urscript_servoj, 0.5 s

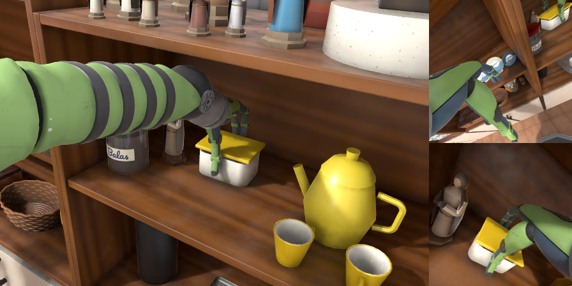R joints 9 15 4 86 -16 21 -9, 749 -385 55, 34 -2 -94, 94 6 34, 99, tips 15 -15 142, 23 99 143, 7 99 143. L joints -47 6 6 101 -45 69 62, 441 -6 123, 0 0 -100, -100 0 0, 118, tips 15 27 141, 23 -110 144, 6 -110 144. Torso joints 377. Camera 165 -686 408, 77 44 -46, 52 -85 6
servoj([0.1577, 0.2620, 0.0691, 1.4997, -0.2770, 0.3724, -0.1557]) # right
rq_move(42) # right
set_thumb([0.015, -0.015, 0.142]) # right
set_index([0.023, 0.099, 0.143]) # right
set_middle([0.007, 0.099, 0.143]) # right
servoj([-0.8188, 0.1077, 0.1082, 1.7684, -0.7770, 1.2045, 1.0753]) # left
rq_move(0) # left
set_thumb([0.015, 0.027, 0.141]) # left
set_index([0.023, -0.110, 0.144]) # left
set_middle([0.006, -0.110, 0.144]) # left
set_torso([0.377])

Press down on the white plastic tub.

servoj([0.1113, 0.2739, 0.0233, 1.4984, -0.3314, 0.3600, -0.0863]) # right
rq_move(100) # right
set_thumb([0.016, 0.001, 0.146]) # right
set_index([0.022, 0.086, 0.143]) # right
set_middle([0.006, 0.089, 0.142]) # right
